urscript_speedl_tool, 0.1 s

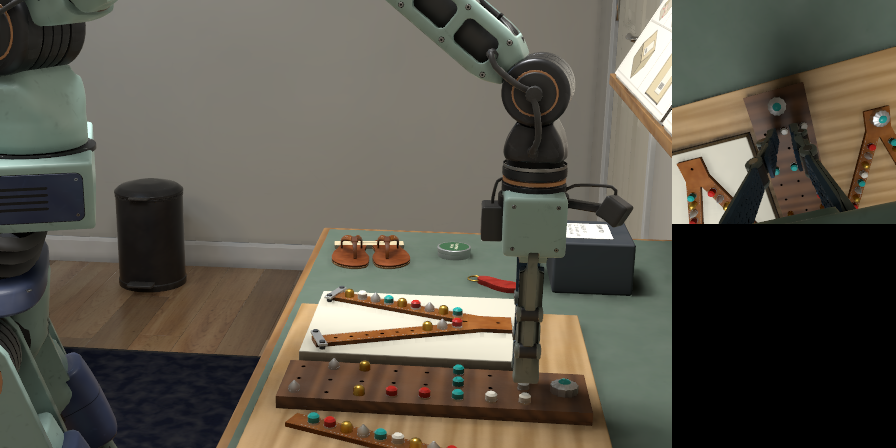R 198 435 1039, 0 100 -1, -12 -1 -99, 20. Base. Camera 498, 0 27 96, 100 0 0

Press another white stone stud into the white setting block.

speedl(in_tool([0.001, 0.003, 0.050, 0.00, 0.00, 0.00]), a=5)
rq_move(218)
set_base([0.000, 0.000, 0.00])
